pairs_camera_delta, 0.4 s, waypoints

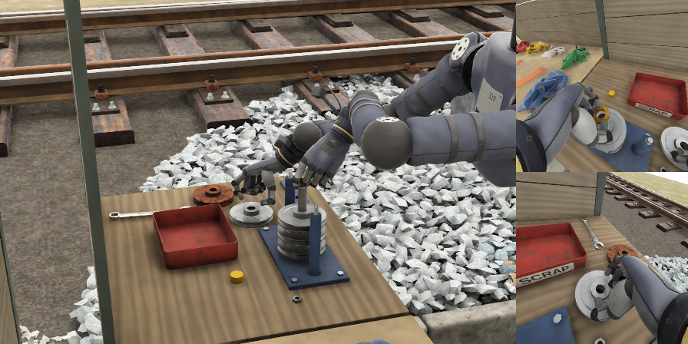R -17 81 1930, -21 98 4, -86 -21 46, 31, tips 16 15 107, 16 79 108, 6 44 74, -10 40 66, -21 39 59. L 95 27 1700, -37 72 58, 50 -37 78, 18, tips 17 -24 107, 17 -68 109, 6 -45 63, -10 -43 56, -22 -42 51. Base. Camera 929, -1 -91 -42

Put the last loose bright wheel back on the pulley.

R: position x=+0 y=+24 z=+10 rotation rx=+0.0 ry=+0.0 rz=+0.1 grip=+1 thumb thumb_x=+0 thumb_y=+0 thumb_z=+0 index index_x=+0 index_y=+0 index_z=+0 middle middle_x=+0 middle_y=+0 middle_z=+0 ring ring_x=+0 ring_y=+0 ring_z=-1 little little_x=+0 little_y=+0 little_z=+0 | L: position x=+0 y=+0 z=+0 grip=-15 thumb thumb_x=+0 thumb_y=-7 thumb_z=-3 index index_x=+1 index_y=+8 index_z=-3 middle middle_x=+0 middle_y=+0 middle_z=+1 ring ring_x=+0 ring_y=+0 ring_z=+0 little little_x=+1 little_y=+1 little_z=+0 | base forward=+0 left=+0 turn_left=+0.0
